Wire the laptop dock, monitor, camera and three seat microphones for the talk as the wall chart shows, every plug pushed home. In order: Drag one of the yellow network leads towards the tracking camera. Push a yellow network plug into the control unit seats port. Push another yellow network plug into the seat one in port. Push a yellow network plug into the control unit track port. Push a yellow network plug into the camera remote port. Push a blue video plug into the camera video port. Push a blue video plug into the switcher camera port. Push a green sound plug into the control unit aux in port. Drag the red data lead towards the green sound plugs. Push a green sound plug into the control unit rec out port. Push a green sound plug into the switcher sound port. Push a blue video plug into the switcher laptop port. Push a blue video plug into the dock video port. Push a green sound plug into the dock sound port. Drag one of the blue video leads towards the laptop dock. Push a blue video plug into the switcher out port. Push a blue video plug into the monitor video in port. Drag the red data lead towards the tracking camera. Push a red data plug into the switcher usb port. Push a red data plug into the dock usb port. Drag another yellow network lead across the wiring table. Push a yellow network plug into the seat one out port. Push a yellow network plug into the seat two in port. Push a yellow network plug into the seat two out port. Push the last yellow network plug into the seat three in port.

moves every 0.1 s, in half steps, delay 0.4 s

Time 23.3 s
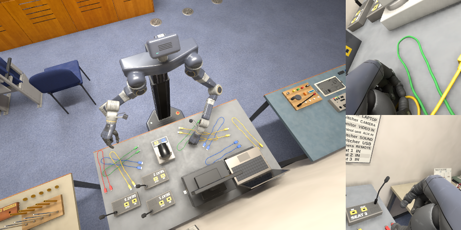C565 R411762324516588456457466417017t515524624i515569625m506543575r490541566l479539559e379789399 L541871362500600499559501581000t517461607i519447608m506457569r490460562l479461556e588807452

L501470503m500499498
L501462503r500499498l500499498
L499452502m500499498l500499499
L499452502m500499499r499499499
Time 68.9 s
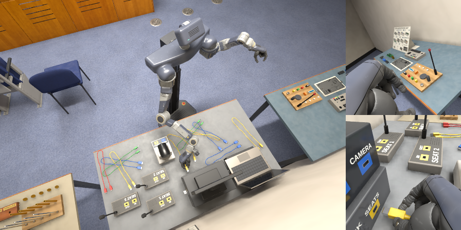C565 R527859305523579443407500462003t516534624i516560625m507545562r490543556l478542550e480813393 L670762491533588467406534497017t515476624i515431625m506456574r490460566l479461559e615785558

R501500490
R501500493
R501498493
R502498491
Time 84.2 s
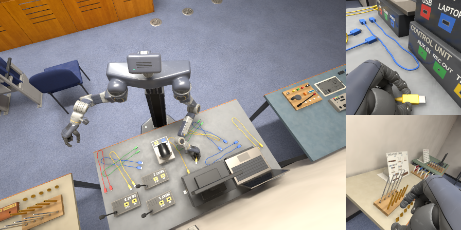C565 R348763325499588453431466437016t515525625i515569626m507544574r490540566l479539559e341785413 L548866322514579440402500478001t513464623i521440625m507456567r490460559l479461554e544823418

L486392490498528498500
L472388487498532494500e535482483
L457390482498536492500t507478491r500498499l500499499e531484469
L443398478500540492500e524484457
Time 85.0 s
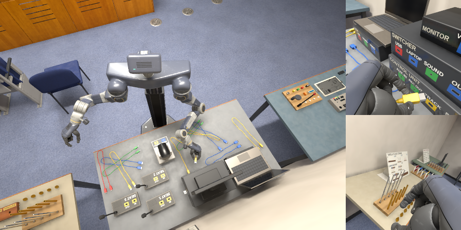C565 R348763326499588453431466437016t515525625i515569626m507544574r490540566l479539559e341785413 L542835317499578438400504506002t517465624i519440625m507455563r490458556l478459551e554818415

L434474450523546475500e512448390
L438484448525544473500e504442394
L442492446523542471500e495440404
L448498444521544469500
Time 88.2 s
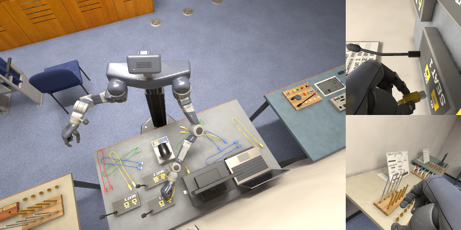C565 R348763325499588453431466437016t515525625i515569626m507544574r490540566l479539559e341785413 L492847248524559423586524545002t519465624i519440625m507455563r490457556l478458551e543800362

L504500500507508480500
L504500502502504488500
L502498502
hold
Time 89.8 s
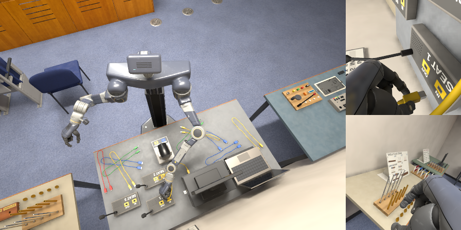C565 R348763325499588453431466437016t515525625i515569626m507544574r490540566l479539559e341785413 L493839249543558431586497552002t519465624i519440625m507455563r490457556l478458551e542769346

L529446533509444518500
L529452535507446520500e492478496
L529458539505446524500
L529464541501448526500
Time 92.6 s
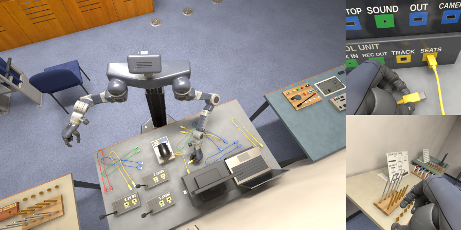C565 R348763325499588453431466437016t515525625i515569626m507544574r490540566l479539559e341785413 L540866318454583468443500582003t518466624i519441625m507455563r490457556l478458551e576796424

Lt501494498i500506498
Lt500501500i501499500
Lt499502500i501498500
Lt499503500i501497500
Lt500504500i501496500
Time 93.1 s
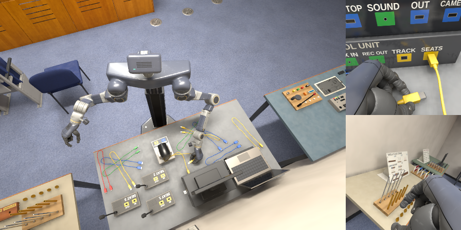C565 R348763325499588453431466437016t515525625i515569626m507544574r490540566l479539559e341785413 L540866318454583468443500582003t518466624i518441625m507455563r490457556l478458551e576796424

Lt498507500i499493500m500501505r500502504l500502504
Lt498505500i497494500m500502507r500501504l500501503
Lt498503500i497497500m500502508r500502507l501502506
Li498499500m500500506r500500504
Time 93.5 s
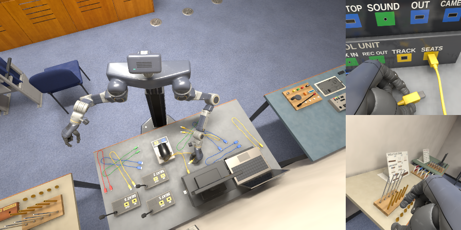C565 R348763325499588453431466437016t515525625i515569626m507544574r490540566l479539559e341785413 L540866318454583468443500582007t518469625i518438625m507455563r490457556l478458551e576796424

Lt499500500i499500500m500499504r500500504l500500503
Lm500500502r500500502l500500502
L502496502m500500502r500500502l500500502
L506484506l501501502
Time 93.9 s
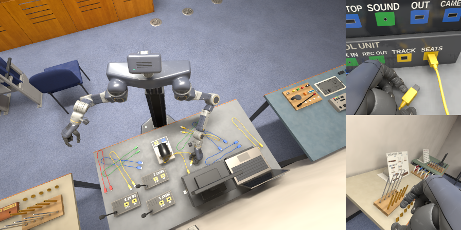C565 R348763325499588453431466437016t515525625i515569626m507544574r490540566l479539559e341785413 L540866318454583468443500582015t516475625i516432625m507457570r490459560l478460554e576796424

L512470508r500501501
L516462511r500501501
L516460513
L514464512
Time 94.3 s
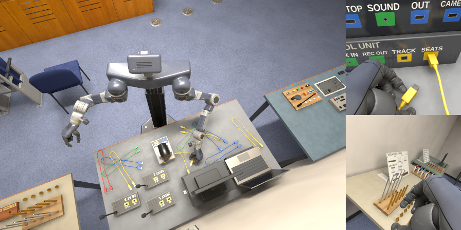C565 R348763325499588453431466437016t515525625i515569626m507544574r490540566l479539559e341785413 L540866318454583468443500582015t515475625i516431625m507457574r490459564l478460558e577796424

L510472508
L506484504
hold
L500498502
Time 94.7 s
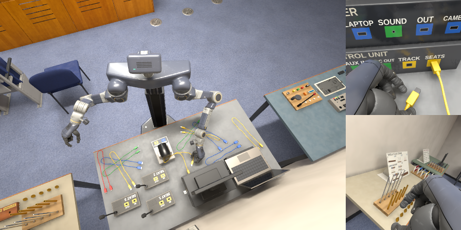C565 R348763325499588453431466437016t515525625i515569626m507544574r490540566l479539559e341785413 L543858320454583468443500582015t515475625i516431625m507457574r490460566l479461559e580789426

hold
hold
hold
L500500502
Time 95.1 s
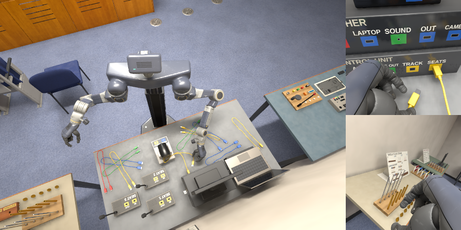C565 R348763325499588453431466437016t515525625i515569626m507544574r490540566l479539559e341785413 L544855321454583468443500582015t515475625i516431625m507457574r490460566l479461559e582785427

hold
hold
hold
hold
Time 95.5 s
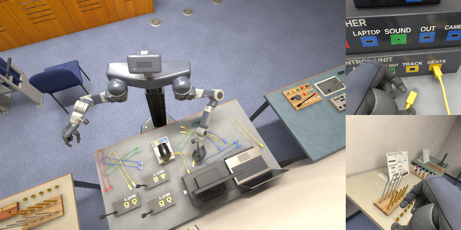C565 R348763325499588453431466437016t515525625i515569626m507544574r490540566l479539559e341785413 L544855321454583468443500582015t515475625i516431625m507457574r490460566l479461559e582785427

L500486496498486502500e490518508
L500474490498472502500e473546517
L500476492498460502500e449576526
L502484500498450504500e437584522
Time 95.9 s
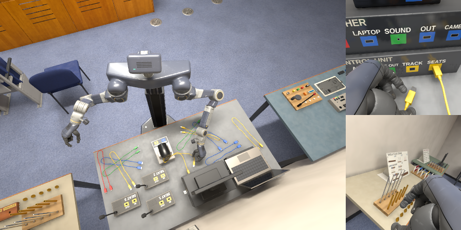C565 R348763325499588453431466437016t515525625i515569626m507544574r490540566l479539559e341785413 L544855321454583468443500582015t515475625i516431625m507457574r490460566l479461559e582785427

L502494508496446504500e440572512
L499502516494446502500e452556498
L495510522496448502500e464542489
L495516524496450502500e473532479
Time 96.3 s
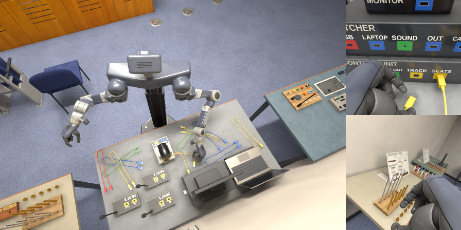C565 R348762325499588453431466437016t515525625i515569626m507544574r490540566l479539559e341785413 L544851319459582460429500571015t515475625i516431625m507457574r490460566l479461559e576794430

L493522520498458500500e479526471
L494526512498468500500e483522469
L496518506500482500500e491512480
hold
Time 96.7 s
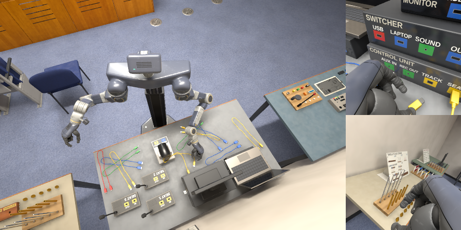C565 R348763325499588453431466437016t515525625i515569626m507544574r490540566l479539559e341785413 L545851321477580444407499537015t515475625i516431625m507457574r490460566l479461559e566807431

hold
hold
L500520488500498500500e501504480
L501538474e491514468
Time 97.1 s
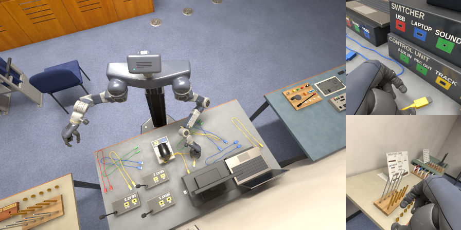C565 R348763325499588453431466437016t515525625i515569626m507544574r490540566l479539559e341785413 L544856324491579439401500514015t515475625i516431625m507457574r490460566l479461559e562811425

L499540470500498500500e481520471
L499532476500496500500e479518479
L499524484
L500518488
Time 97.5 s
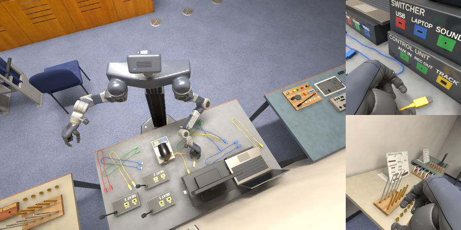C565 R348763326499588453431466437016t515525625i515569626m507544574r490540566l479539559e341785413 L544860321492579439401500513015t515475625i516431625m507457574r490460566l479461559e561813422

L500510494
hold
hold
L502500502
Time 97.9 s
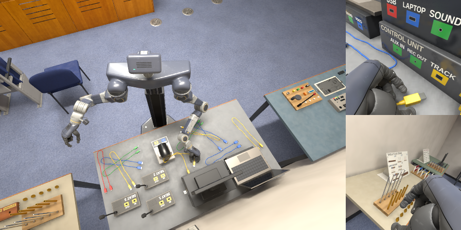C565 R348763325499588453431466437016t515525625i515569626m507544574r490540566l479539559e341785413 L544866316493579439401500511015t515475625i516431625m507457574r490460566l479461559e558816418

Lt500495500i500504500
hold
Lt500494500i500505500
Lt499495500i500505500
Lt499495500i500505500
Lt499495500i500505500
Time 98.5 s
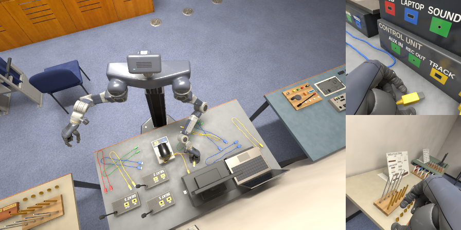C565 R348763325499588453431466437016t515525625i515569626m507544574r490540566l479539559e341785413 L544866316493579439401500511014t516474625i516432625m507457574r490460566l479461559e557816418

Lt499495500i500501500
Lt500491497i501509497m500500499l500500499
Lt501483493i503517493m500500497r500500497l500500498
Lt501482493i503519493l501500497
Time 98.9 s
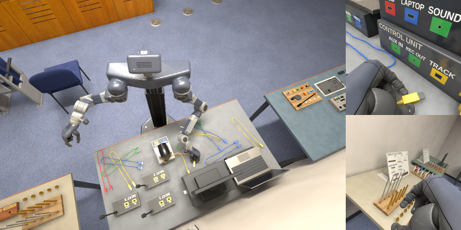C565 R348763325499588453431466437016t515525625i515569626m507544574r490540566l479539559e341785413 L544866316493579439401500511005t516468625i516438626m507457574r490460566l479461559e557816418

Lt500489496i502511496m500500497r500500497
Lt500490497m500500497r500500497l501499497
Lm500500497r500500497
Lm500500497l500500498
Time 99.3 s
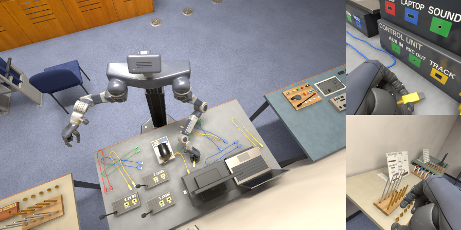C565 R348763325499588453431466437016t515525625i515569626m507544574r490540566l479539559e341785413 L544866316493579439401500511002t516466624i516440625m507457573r490460564l479461558e557816418

Li501510497m500500497r500500497l500500498
L500494502
L500472502m500500497r500499497l500499498
L498444500500500498500
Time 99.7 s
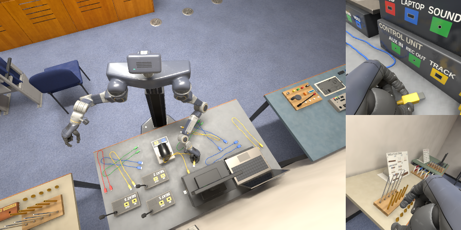C565 R348763325499588453431466437016t515525625i515569626m507544574r490540566l479539559e341785413 L544866316493579439401500511003t516466624i516440625m507457569r490460561l479460555e557816418

L484414493508502496500m500500497l500499499
L471396485516506497500e496502448
L457398474524518495500t501488496i502512496m500499498r499499499l500499499e505492420
L447410468528532491500t502486495i502514495e514478400
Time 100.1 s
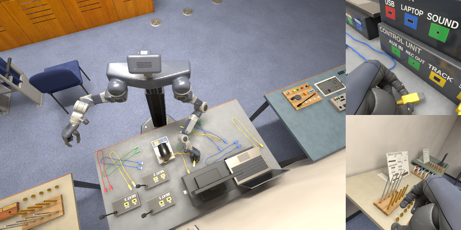C565 R348763325499588453431466437016t515525625i515569626m507544574r490540566l479539559e341785413 L544862316493579439401500511003t515466624i516440625m507456566r490459558l479460553e558816418

L443426464530542489500t502483494i503517494r500499499e520464397
L445438464528548487500t502481493i503519493r500498499e520452401
L447450464527550485500t503479492i504521491e517446411
L447458466525550483500t503477491i504523490e509444416
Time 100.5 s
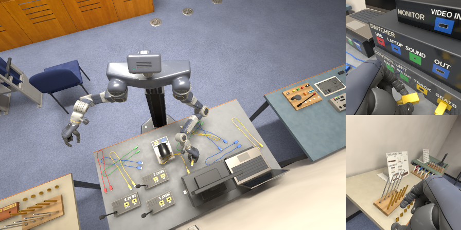C565 R348763325499588453431466437016t515525625i515569626m507544574r490540566l479539559e341785413 L536842312491587451402502520003t515466624i516440625m507456563r490459557l478459551e558815408

L449464466523550481500t502484494i503516494e503444422
L451470466521552481500t501490497i499510497e499446430
L453474468521552479500t503491497e492448436
L455478468519550477500t504490497e486448439
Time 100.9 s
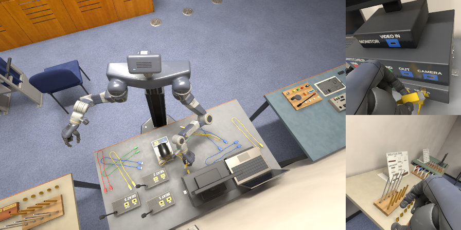C565 R348763325499588453431466437016t515525625i515569626m507544574r490540566l479539559e341785413 L524830305488596475416503554002t516465624i516440625m507455563r490457556l478458551e562805387

L457482468515550475500e484450445
L457484468513552474500e480454451
L459486471511552474500e478458457
L461488471509552474500e477460463
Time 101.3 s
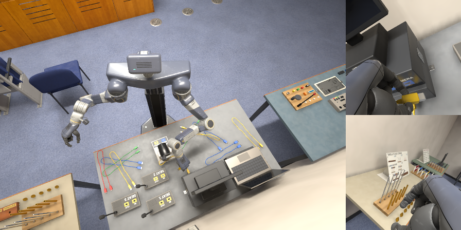C565 R348763325499588453431466437016t515525625i515569626m507544574r490540566l479539559e341785413 L513823297501600497447503585003t516466624i516439625m507455563r490457556l478458551e560791367

L463492473507552472500t500490497e477464467
L463494473503552472500t500489497i501512496e479468471
L465498473501552474500t500486496i502514495e483472477
L469498473499552474500t500489497i502512496
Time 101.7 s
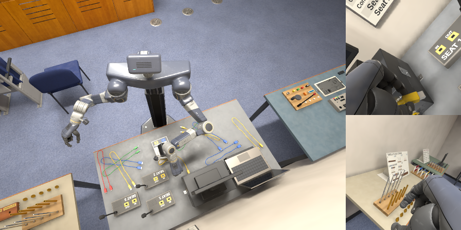C565 R348763325499588453431466437016t515525625i515569626m507544574r490540566l479539559e341785413 L504820290521598502484502599003t517466624i516440625m507455563r490457556l478458551e556781358

L471500473495552474500t500486495i502514495
L473504473493552476500t501484494i503517494
L475506471491554478500t501481493i503519493
L479508471489554478500t501480492i504521491e506488500
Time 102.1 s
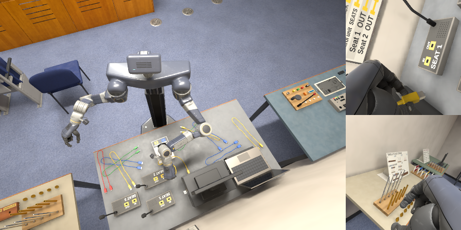C565 R348763325499588453431466437016t515525625i515569626m507544574r490540566l479539559e341785413 L497819284538592493518500598003t517466624i516440625m507455563r490457556l478458551e552776353

L485512469485554479500t501477491i504523490e510486502
L487514468483554481500
L491520466481554483500t501478491
L495528462478552487500t505478491i496523489
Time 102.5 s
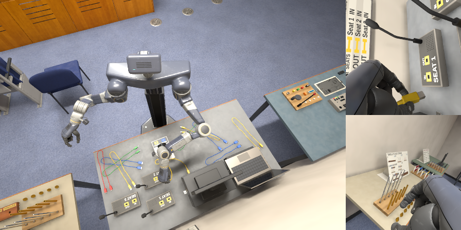C565 R348763325499588453431466437016t515525625i515569626m507544574r490540566l479539559e341785413 L491820276547583471555497583002t517465624i516440625m507455563r490457556l478458551e550773351

L502542450476544491500t506479492i493520491
L510558438478532493500i496522490
L518576437486516497500
L522586443496504504500
